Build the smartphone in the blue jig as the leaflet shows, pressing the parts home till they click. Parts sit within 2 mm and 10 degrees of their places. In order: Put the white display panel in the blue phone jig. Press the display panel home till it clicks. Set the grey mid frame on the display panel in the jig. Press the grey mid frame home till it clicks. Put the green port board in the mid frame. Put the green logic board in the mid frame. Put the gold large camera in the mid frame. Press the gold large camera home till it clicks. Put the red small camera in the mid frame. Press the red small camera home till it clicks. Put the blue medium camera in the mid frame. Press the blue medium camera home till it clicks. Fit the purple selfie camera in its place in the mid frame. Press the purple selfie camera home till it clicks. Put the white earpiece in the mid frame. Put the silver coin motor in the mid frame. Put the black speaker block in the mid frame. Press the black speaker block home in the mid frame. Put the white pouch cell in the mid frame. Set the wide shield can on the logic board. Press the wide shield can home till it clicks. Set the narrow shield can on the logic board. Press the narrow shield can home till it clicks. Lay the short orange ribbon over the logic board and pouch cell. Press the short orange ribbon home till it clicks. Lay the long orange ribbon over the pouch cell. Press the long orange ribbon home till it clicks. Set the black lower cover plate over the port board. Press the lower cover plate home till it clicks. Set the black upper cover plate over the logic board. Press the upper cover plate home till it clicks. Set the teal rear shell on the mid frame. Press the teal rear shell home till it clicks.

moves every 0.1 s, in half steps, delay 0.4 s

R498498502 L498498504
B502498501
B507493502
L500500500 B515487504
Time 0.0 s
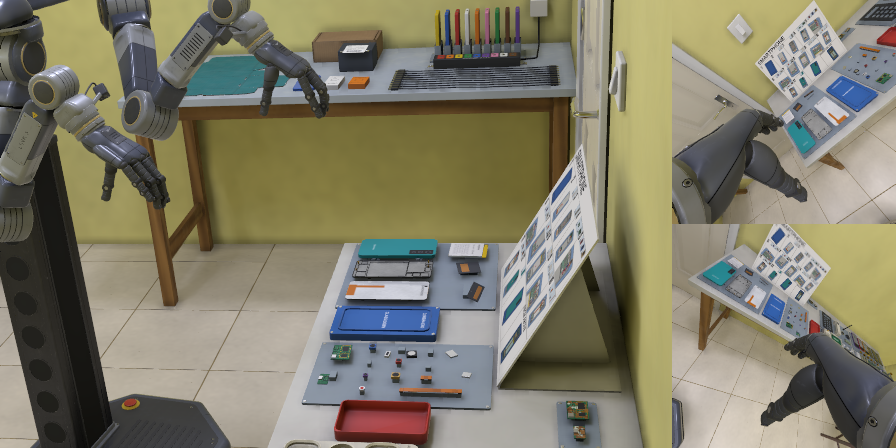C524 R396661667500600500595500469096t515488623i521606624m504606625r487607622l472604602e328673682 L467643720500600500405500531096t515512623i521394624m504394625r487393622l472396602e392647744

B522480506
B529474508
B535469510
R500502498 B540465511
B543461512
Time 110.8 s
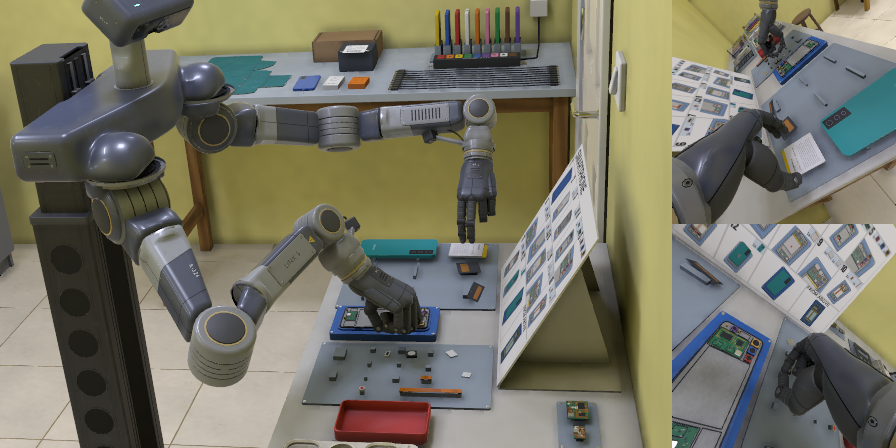C524 R512717629502600499597498476000t517539607i519552609m507544574r490540566l478539559e448681567 L551710712499600498521503598065t515493624i524413626m506413625r490459566l478461560e487666756

R517504531502494498500t501507496i501493496m500500497l501501497e519496525
R506502512t500502499i500498499m500500497r500500497l501501497
Rt500501499i500499499m500500497r500500497l501501498
Rm500500497r500500497l500500498
R498500498i500499499m500500497r500501498l500501498
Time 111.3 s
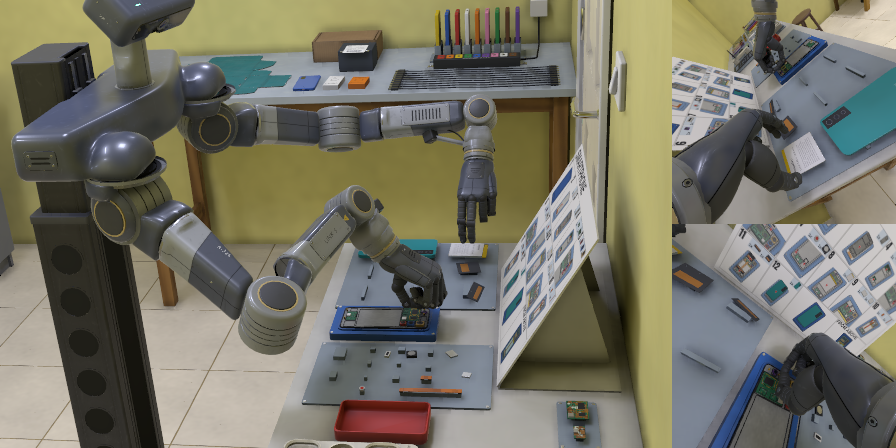C524 R523718646501600499599499484000t517540606i519550607m507544572r490540563l479539557e462678580 L551710713499600497521503598065t515493624i524413626m506413625r490459566l478461560e487666756

Rl500500499
hold
Rm500500501l500500501
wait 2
R498500500
R498502502
R498506502498500500500
R498508500
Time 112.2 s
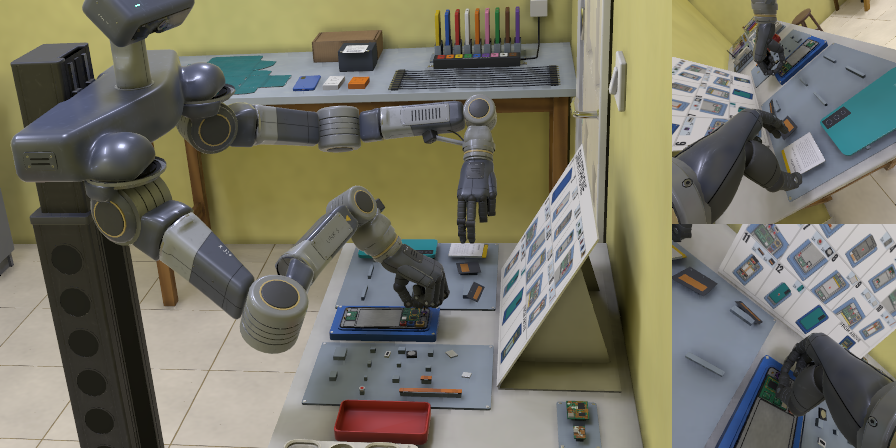C524 R523718647502600500599498484000t517539606i519551607m507544568r490541560l479540555e462679580 L551710713499600498521503598065t515493624i524413626m506413625r490459566l478461560e487666756

R498508498500500500500
R498508498
hold
R496502498t501507497i501494497r500500501
R498506498t503518488i504484488
R498510498t505527478i506476478m500500499r499500499l500500499
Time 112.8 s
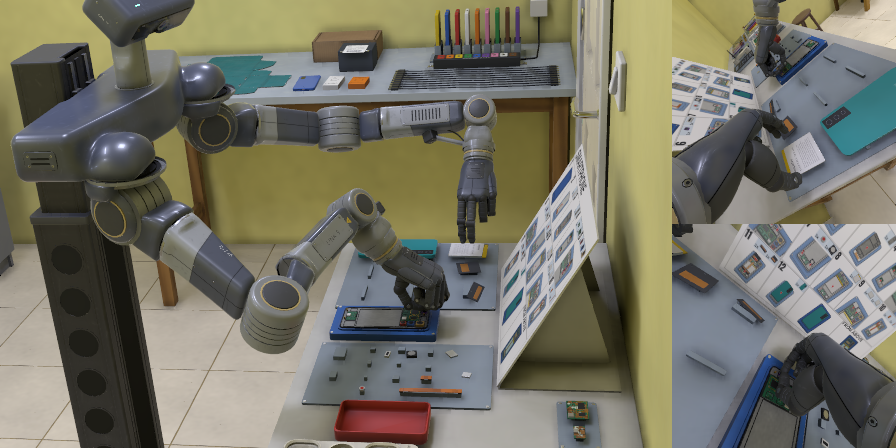C524 R523720647502600499599498484000t517539606i519551607m507544568r490541560l479540555e462680580 L551710713499600497521503598065t515493624i524413626m506413625r490459566l478461560e487666756

R498514498t506528476i507475476m500500497r499500497l500501498
R498518498
R498522498t506528477m500500497r500501498l500501498
R498524498i507474477m500501498r500501498
R498526498l500500498
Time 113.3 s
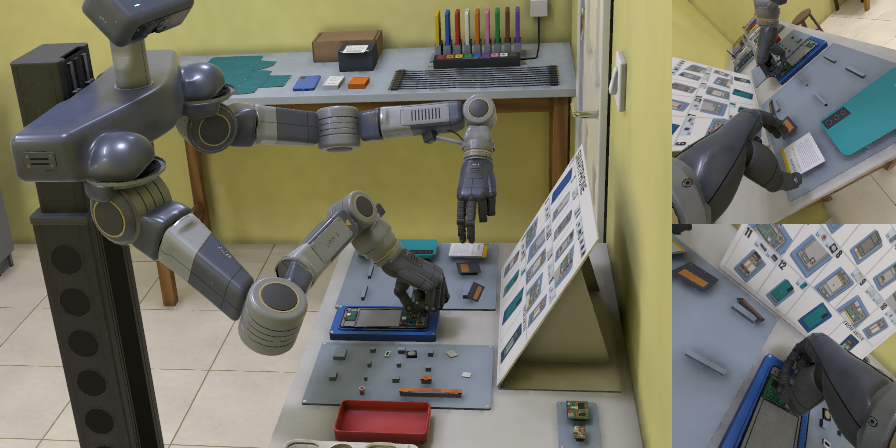C524 R523721647502600499599498484000t517541605i520550606m507544567r490541560l478540554e461680580 L551709713499600497521503598065t515493624i524413626m506413625r490459566l478461560e487666756

Rm500501499r500501499
Rr500501499
hold
R496524498
R496512498
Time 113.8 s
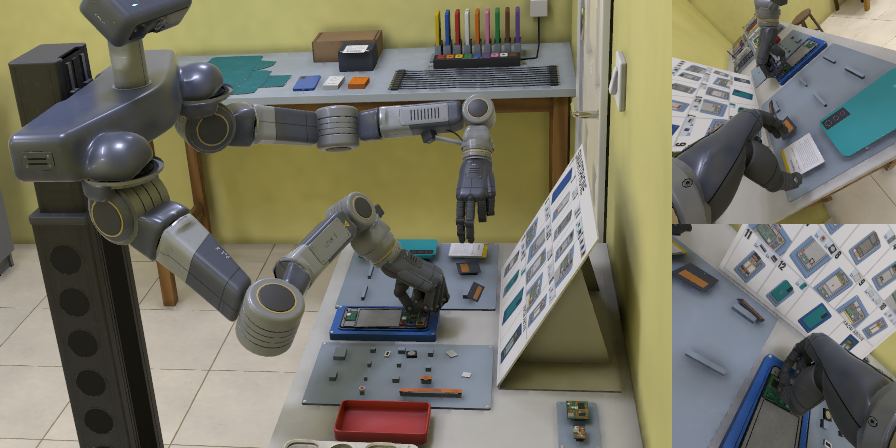C524 R523721647503600500599497484000t517541605i519551606m507545563r490543556l478541551e461681580 L551709713499600497521503598065t515493624i524413626m506413625r490459566l478461560e487666756

R498502498
R498494498
R496488498
Rt506528475i507474475
Rt506524479i506476479
Rt506524480i506477480l501500501
Rt505523481i505477481r500500501
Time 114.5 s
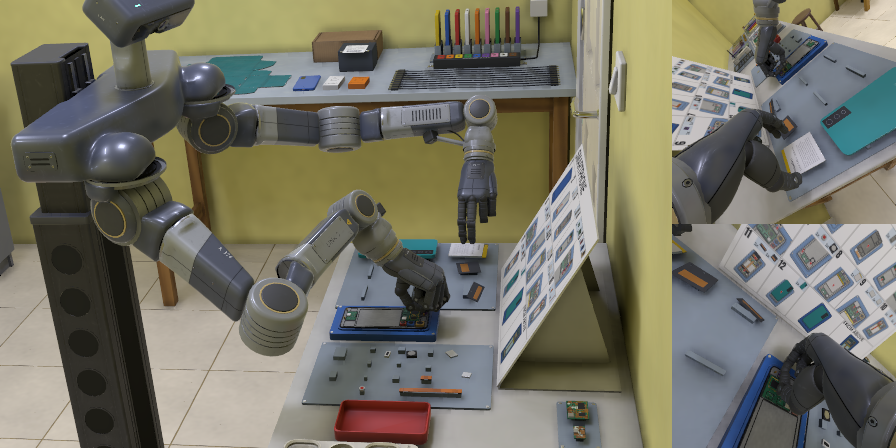C524 R523720646501600499599498484000t517542606i519551607m507545563r490543556l478541551e461680580 L551710713499600498521503598065t515493624i524413626m506413625r490459566l478461560e487666756

Rt505523482i505478482m500500501
Rt504520485i504481485
R498498500t504517487i504484487m500499502r500499501l500500501
Rt503515488i503486488m500501498r500501498l500501499
Rt503516487i504485488m500500497l500501498
Rt503517486i504485487
R494498492t503514488i504487489m500499500r500499500l501500500
R489494482500502500500t502505494i502497495m499499505r500498504l500499501e492496486
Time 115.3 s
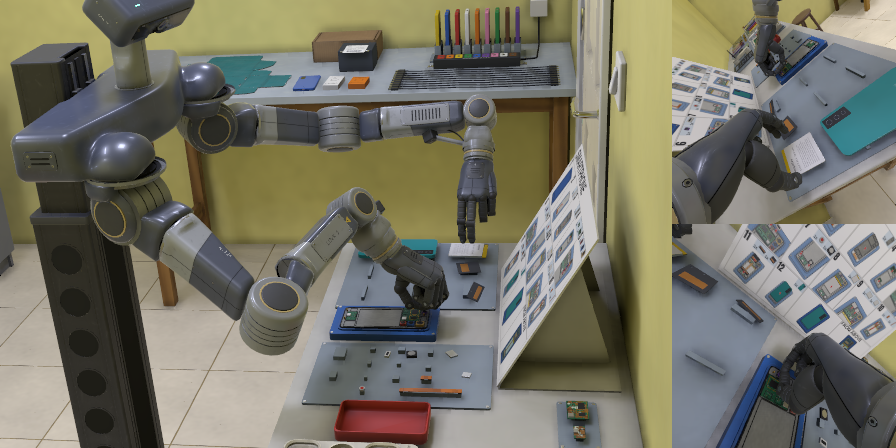C524 R523719647502600499599498484000t517542606i519551607m507545564r490543557l478542552e462680581 L551710713499600498521503598065t515493624i524413626m506413625r490459566l478461560e487666756

R475490463500506500500t501494499i500508500m499497508r500499506l501498505e479498471
R460488441500510500500t500490501i499512502m499499510r500498509l501497508e462504455
R449492420500510500500m500500507e442508442
R443496410500510500500i499505502m500501505r500498503e426510435
R445500416500510500500t500499501i499500501r500500502l500500502e422510443
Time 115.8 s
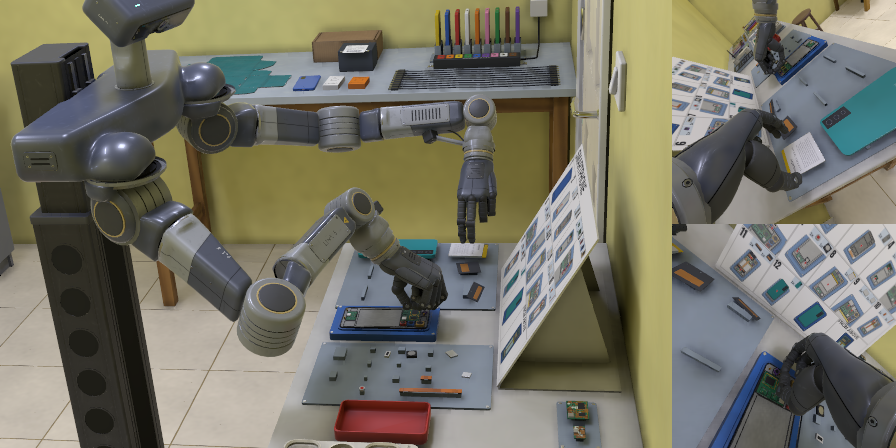C524 R520718642502600499598498482000t518541604i521552605m506543566r490542559l478541552e459679577 L551710713499600497521503598065t515493624i524413626m506413625r490459566l478461560e487666756

R454508430500510500500t500501500i499499500r500500501e429510458
R468514451500508500500t500502500e447508472
R481516473i500499499
R492514490i500499500
R498510498t500501500
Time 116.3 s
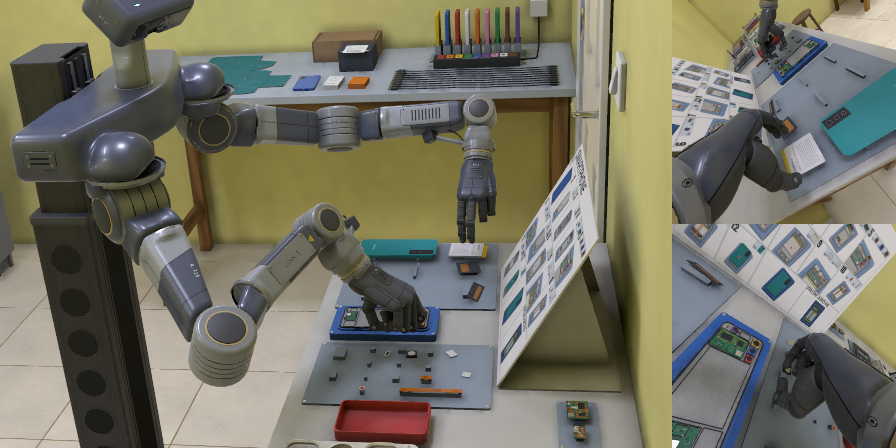C524 R507718621502600500596497472005t517532606i518562609m506543574r490540566l479539559e440682562 L551709712499600498521503598065t515493624i524413626m506413625r490459566l478461560e487666756

R498506500
R498504500
hold
Rt500501500
hold
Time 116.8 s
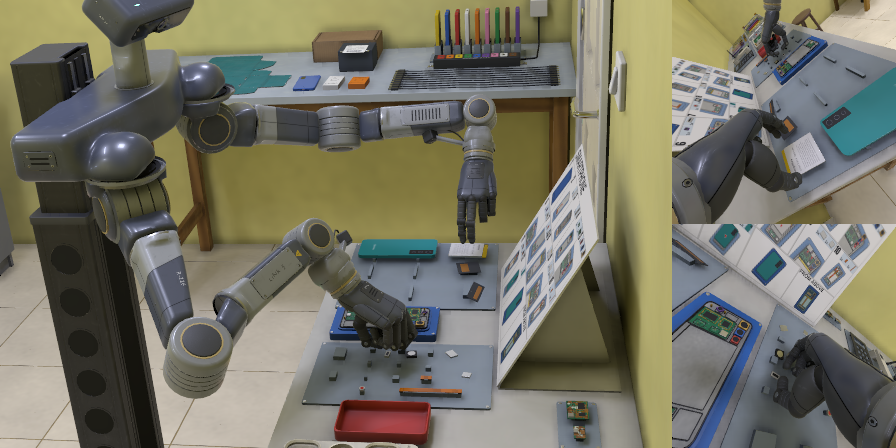C524 R504721617502600499596498471003t517534606i518561608m506543574r490540566l479539559e435684560 L551710713499600498521503598065t515493624i524413626m506413625r490459566l478461560e487666756

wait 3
R498494500
R500488502500502500500t500499500i500501499
R507482516500508500500
R521480535500514500500i500501500
R536484559500520500500
R549488582500524500500e605492584
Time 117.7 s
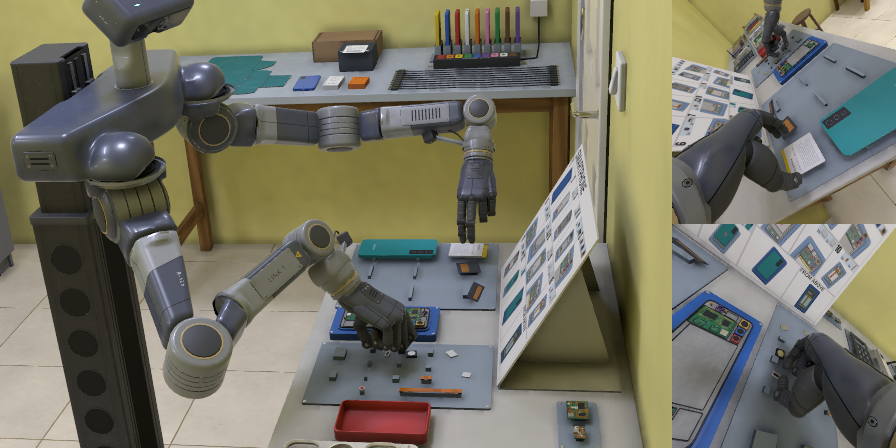C524 R504721617502600499596498471002t517535606i518561608m506543574r490540566l479539559e436683560 L551710713499600498521503598065t515493624i524413626m506413625r490459566l478461560e487666756

R555494592500526500500e605486600
R553498590500526500500e586486603
R539502573500522498500
R526502551500518498500
R513502524500512498500
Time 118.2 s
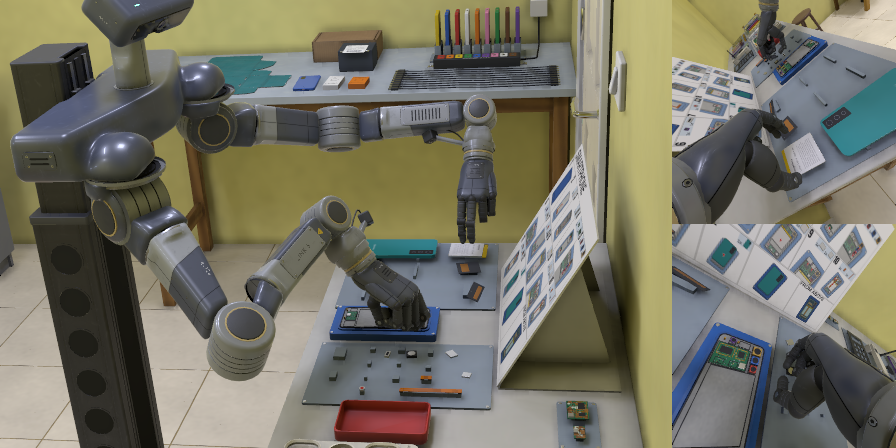C524 R514717632502600499589498455004t517534606i518562608m506543575r490540566l479539559e458682578 L551710712499600498521502598065t515493624i524413626m506413625r490459566l478461560e487666756

R502500506
R498500500
hold
hold
hold
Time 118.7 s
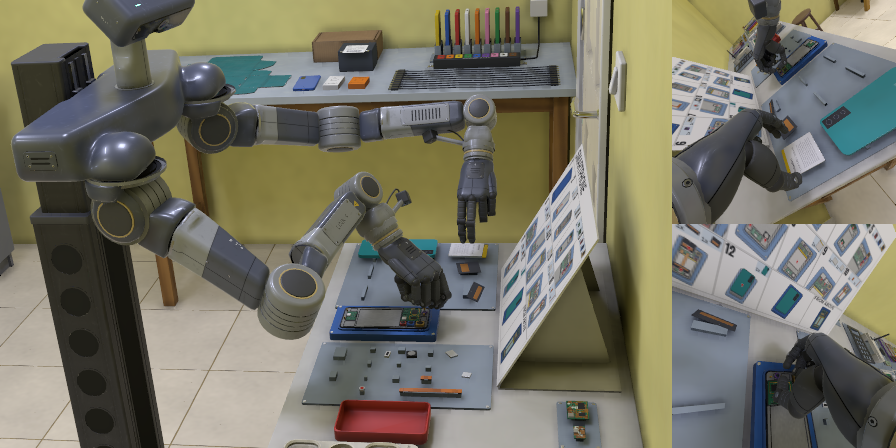C524 R523717647502600499580498440004t517534606i518562608m506543575r490540566l479539559e468681593 L551710713499600497521503598065t515493624i524413626m506413625r490459566l478461560e487666756

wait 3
R498508498
R498516498
R498514498
R498510498
hold
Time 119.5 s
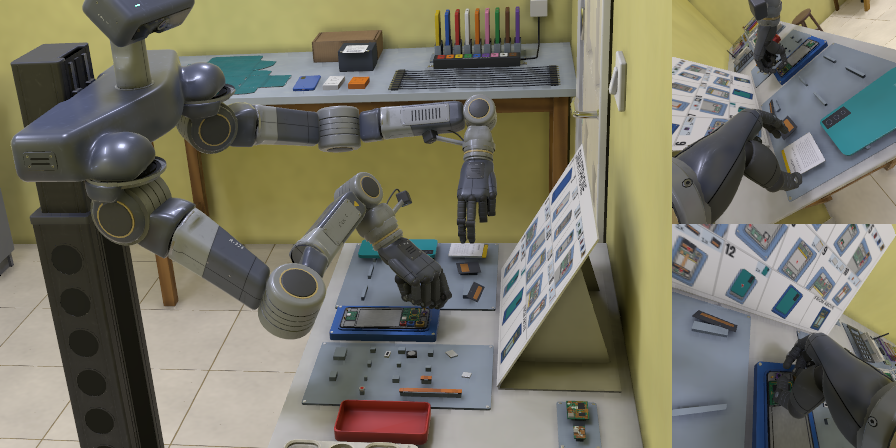C524 R523718647502600499580498440004t517534606i518562608m506543575r490540566l479539559e468681593 L551710713499600497521503598065t515493624i524413626m506413625r490459566l478461560e487666756

hold
Rt500504500i500497500
Ri500496500
hold
Ri500496500
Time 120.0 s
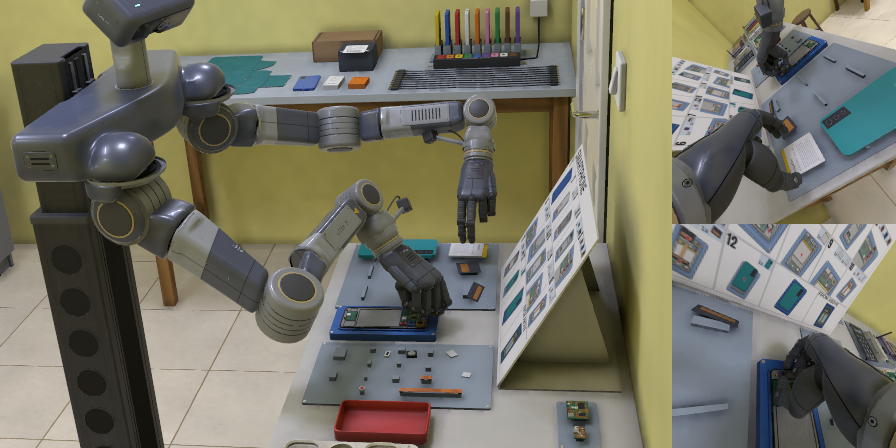C524 R523721647502600499580498440004t517534606i518562608m506543575r490540566l479539559e467683593 L551710713499600497521503598065t515493624i524413626m506413625r490459566l478461560e487666756

Rt500496500i500496500
Ri501496500
Ri501496499
Rt500501500i500500499m500500499
Rt500503499i500500498m500500497r500500497l500500498
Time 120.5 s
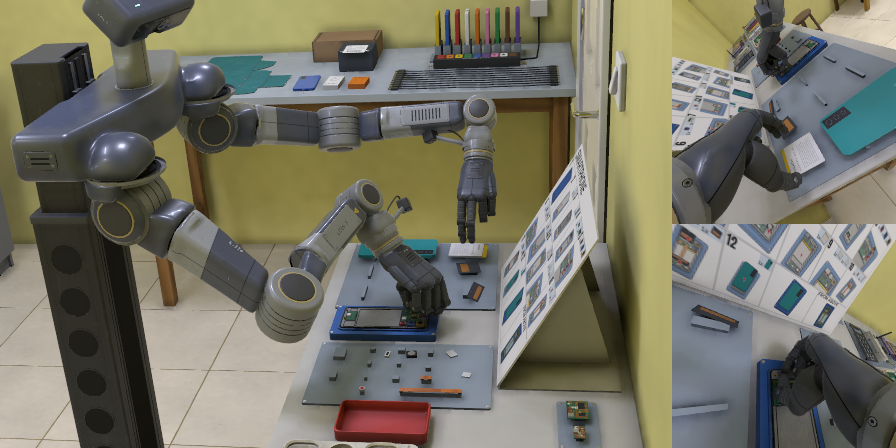C524 R523721647502600499580498440000t517537606i518557608m506543574r490540566l479539559e467682593 L551710713499600497521503598065t515493624i524413626m506413625r490459566l478461560e487666756

Ri500500499
Rm500500497r500500497l501500497
Rm500500497r500500498l501501498
Rr500501498
Ri500498500m500501498l500501499
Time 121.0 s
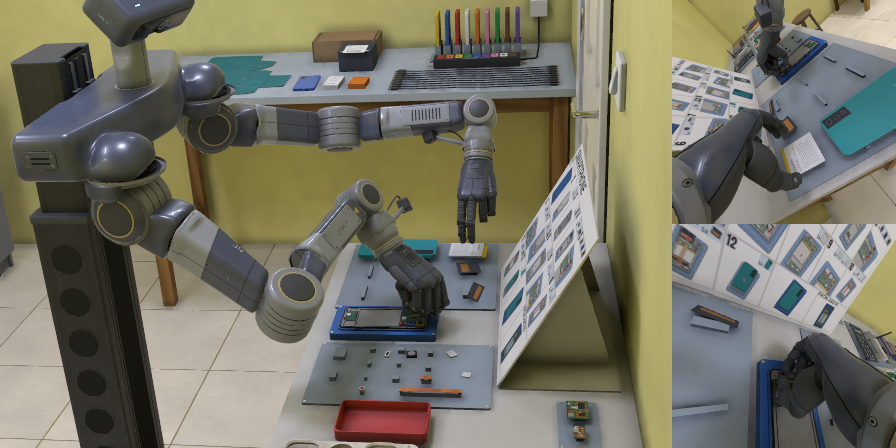C524 R523721647502600499580498440000t517535606i519555607m506543573r490540564l479539558e467682593 L551710713499600497521503598065t515493624i524413626m506413625r490459566l478461560e487666756

hold
Ri500498499
Rt500502500i500497499r500500499
hold
R498496500
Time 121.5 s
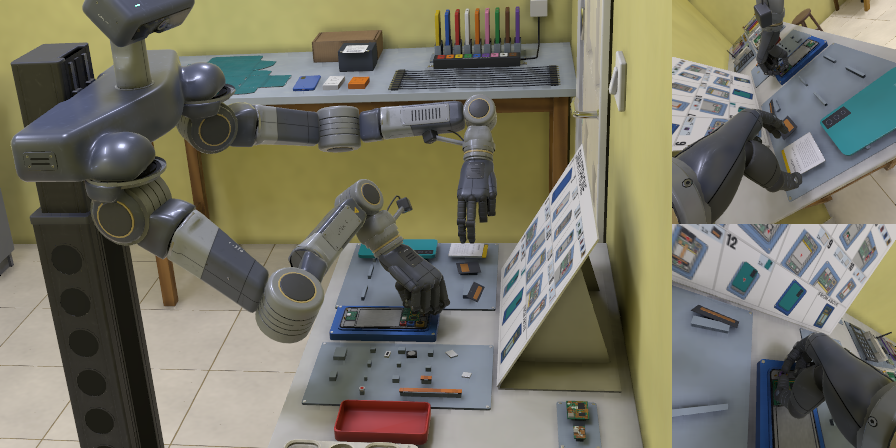C524 R523721647502600499580498440000t517536606i519555608m506544569r490541561l479540556e467682593 L551710713499600497521503598065t515493624i524413626m506413625r490459566l478461560e487666756

R498494500500498500500
R498494500500486500500
R498496498500474500500
R498498498500470500500e489494470
R498498498500470500500
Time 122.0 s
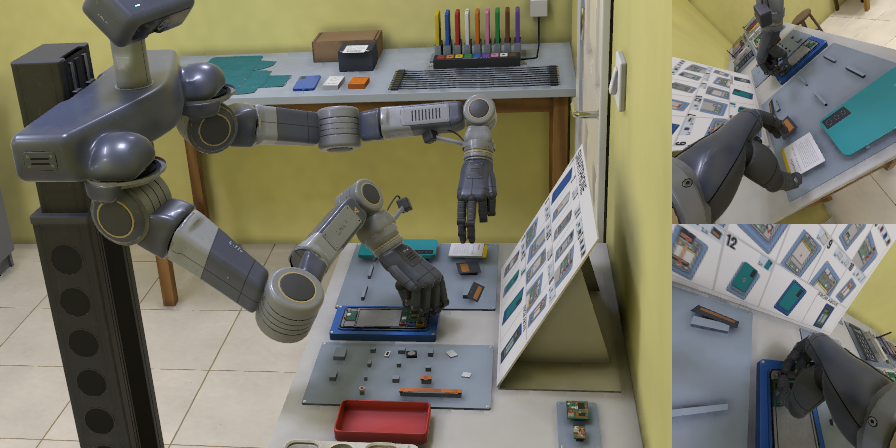C524 R523720647502600499580498440000t517535606i519554608m506544568r490541561l479540555e467682593 L551710713499600497521503598065t515493624i524413626m506413625r490459566l478461560e487666756

R498498498500472500500
R498500498500474500500
R498500498502476500500
R498498500502478500500e491494478
R498498500500480500500
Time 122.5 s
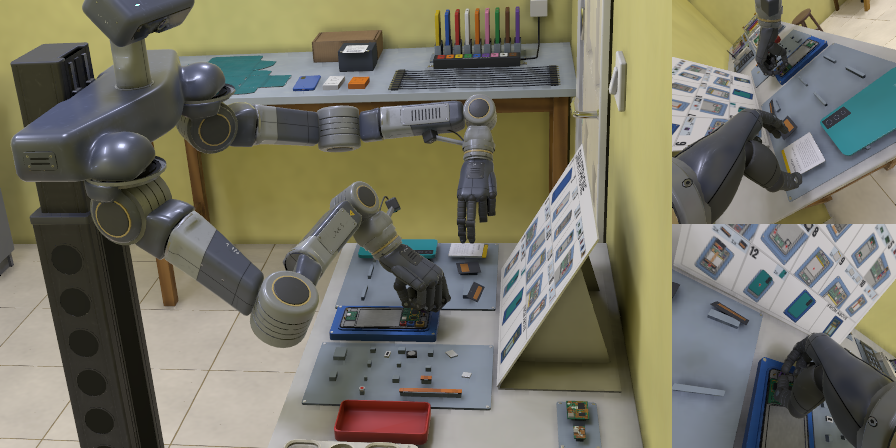C524 R523720647502600499592498461000t517535607i519554608m506544568r490541561l479540555e464681586 L551710713499600497521503598065t515493624i524413626m506413625r490459566l478461560e487666756

R498498498500482500500
R500498498500486500500
R500498500500490500500
hold
hold
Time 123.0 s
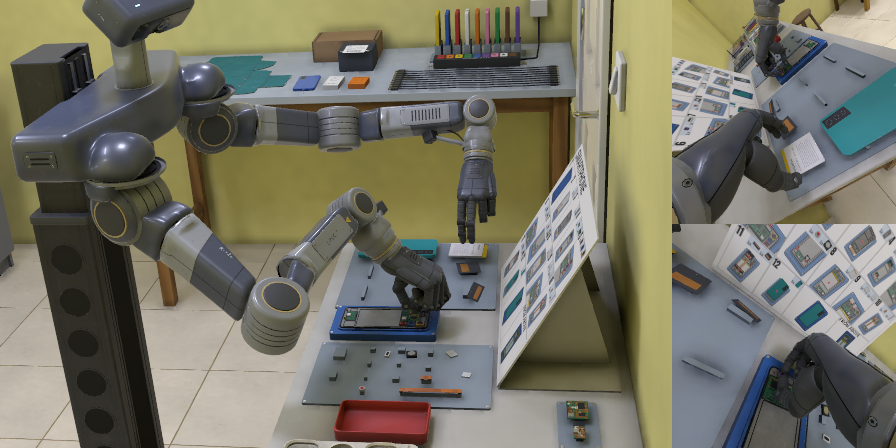C524 R523720647502600499598498482000t517535607i519554608m506544568r490541561l479540555e461680581 L551710713499600497521503598065t515493624i524413626m506413625r490459566l478461560e487666756

hold
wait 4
R498500498502496500500
R500502498502494500500
R498504498
R498504498
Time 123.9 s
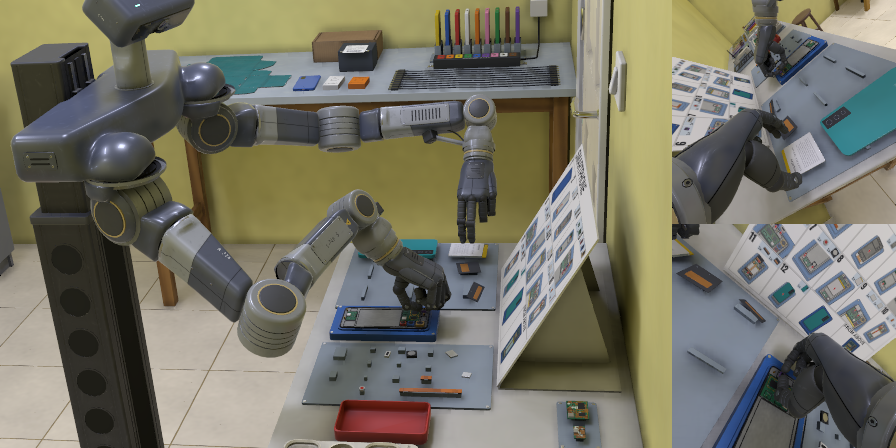C524 R523720647502600499599498488000t517535607i519554608m506544568r490541561l479540555e461680580 L551710713499600498521503598065t515493624i524413626m506413625r490459566l478461560e487666756

hold
hold
R498500498t500501500i500499500
Rt500499500i500501500
Rt500498500i500502500
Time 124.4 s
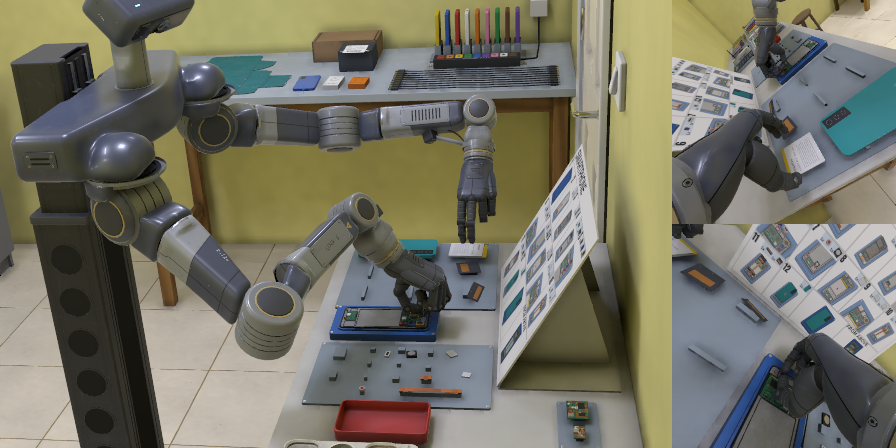C524 R523721646501600500600499491000t517535607i519554608m506544568r490541561l479540555e460681579 L551710713499600497521503598065t515493624i524413626m506413625r490459566l478461560e487666756

R498500500t500496500i499505500
Rt500498500i499506500m500500502r500500502l500500502
Rr500499503
Rm500500502
R498498500m500500502r500500502l500500502
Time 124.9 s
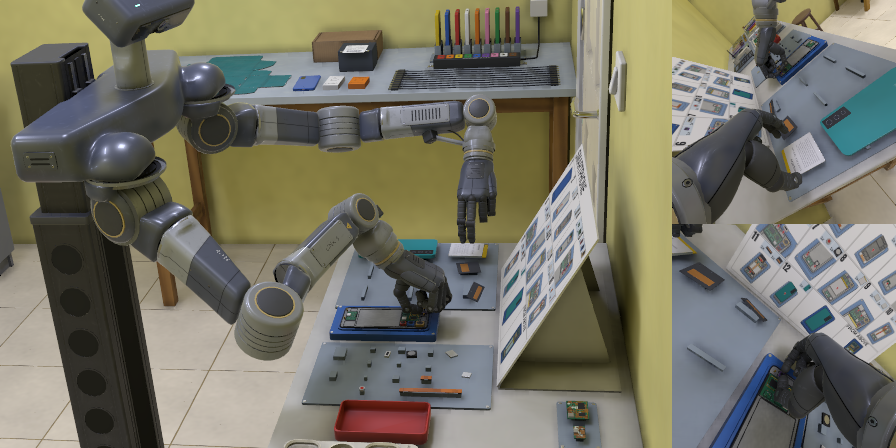C524 R523721646501600500600499490002t517534607i519556608m506544568r490541561l479540555e460681579 L551710713499600498521503598065t515493624i524413626m506413625r490459566l478461560e487666756

R498490500m500500502r500500502
R498484500m500500502
R498488500m500500502r500500502l500499501
Rm500500502
hold
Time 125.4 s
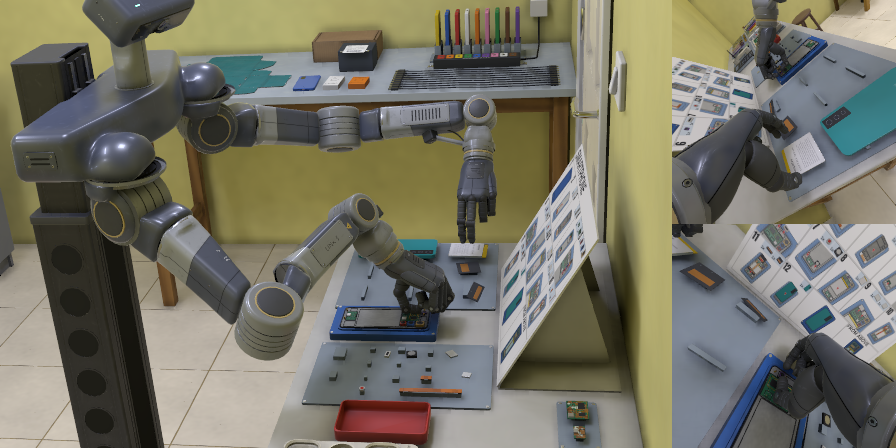C524 R523720646501600500600499490005t517533607i518561608m506544571r490540564l479540558e460681579 L551710713499600498521503598065t515493624i524413626m506413625r490459566l478461560e487666756

R498498498
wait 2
Rt501504500i501495500
Rt501505500
Rt500504500i500494500
Ri501494500
Ri501495500
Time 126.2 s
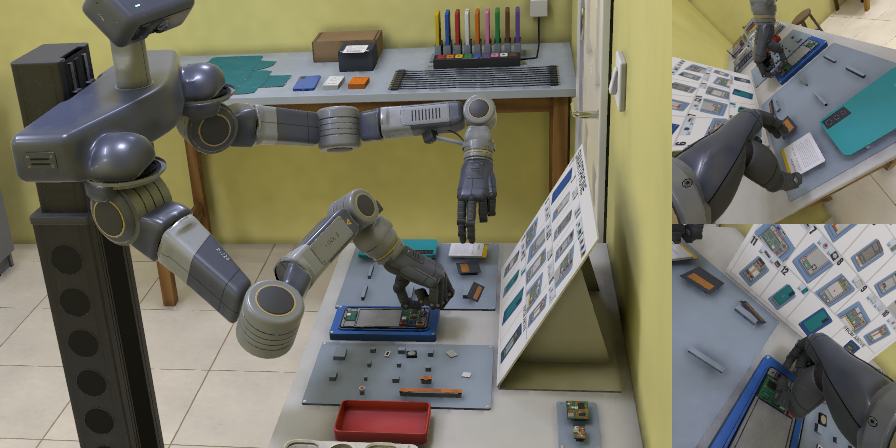C524 R523719646501600500600499490004t517533607i518560608m506544574r490540566l478539559e460680579 L551710713499600498521503598065t515493624i524413626m506413625r490459566l478461560e487666756

Rt500501500i501496499
Rt500502500i500498499
R498504500t500504500
R496508500t500505500
R496508500t500501499i500498499r500500499
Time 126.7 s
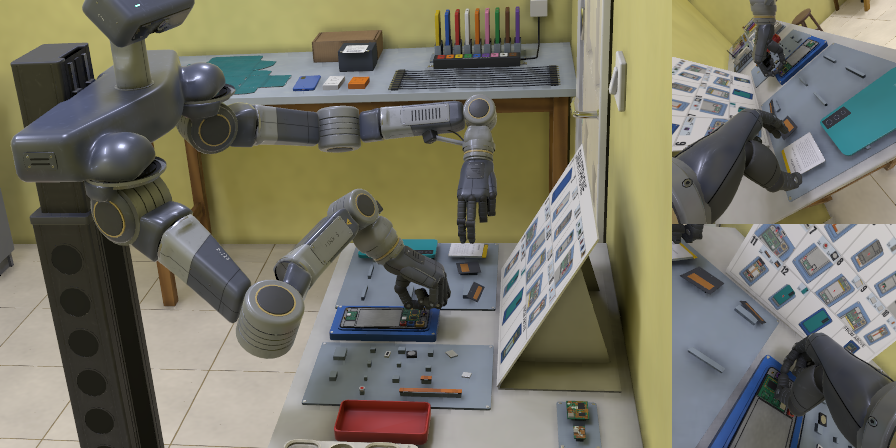C524 R523719646501600500600499490000t517538607i520552608m506544574r490540566l478539559e460680579 L551710713499600498521503598065t515493624i524413626m506413625r490459566l478461560e487666756

R496508500t501502498i501497498m500500498r500500497l501500498
R496510500m500500497
R496510500m500500497r500500497l501500497
R496510500500500500500i500497499m500500497r499500497
Rl500501498
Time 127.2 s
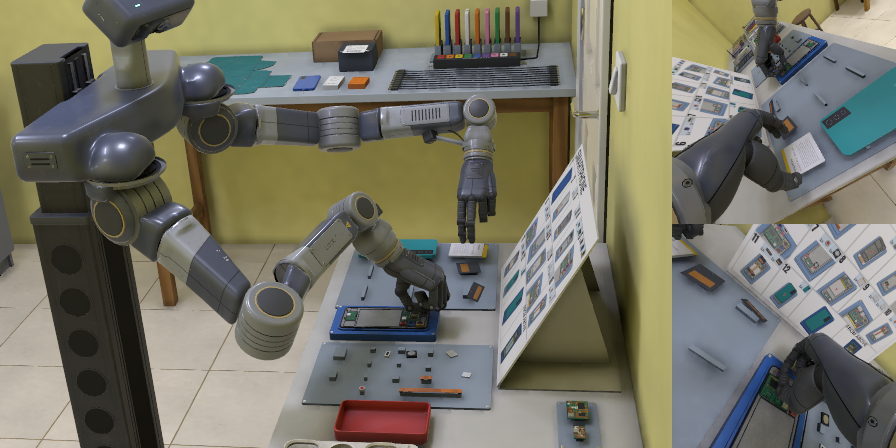C524 R523720646502600500600498490000t517540606i519551608m506544573r490540565l479539559e460681579 L551710713499600498521503598065t515493624i524413626m506413625r490459566l478461560e487666756

Rm500500498r500501498
Rr500501499
R496508500t501505498i501495498
R496502500t503514492i503487492e504494500
R496496498t503519488i503483488
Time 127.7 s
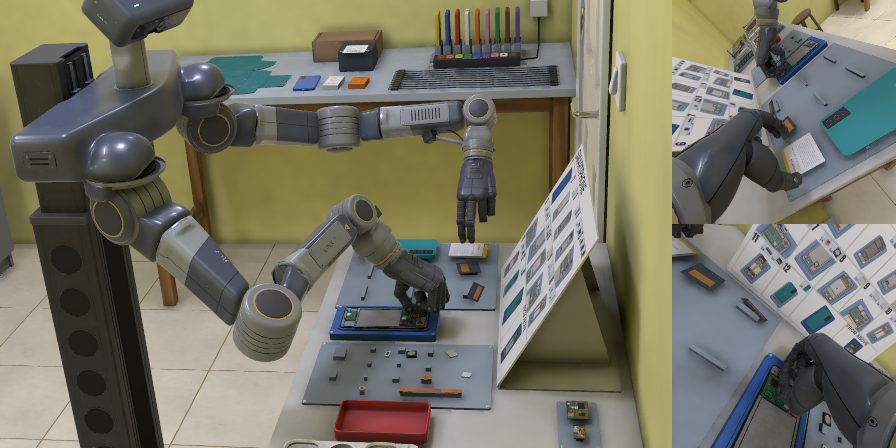C524 R523721646502600501600498490000t517540605i520551607m506544569r490541561l479540555e459682579 L551710713499600497521503598065t515493624i524413626m506413625r490459566l478461560e487666756

R490488490500502500500t502514492i502489492m500500501r500500501l500500501
R483480475500506500500t501503497i500500498m500500502r500500502l500499502
R468478453500510500500t501495500i499507500m500500502r500501503l500499504
R454484430500514500500t500494501i498508501m500500502r500500503l501499503e456502452
R445492414500516500500i499506502m500500502l500500502e436506442
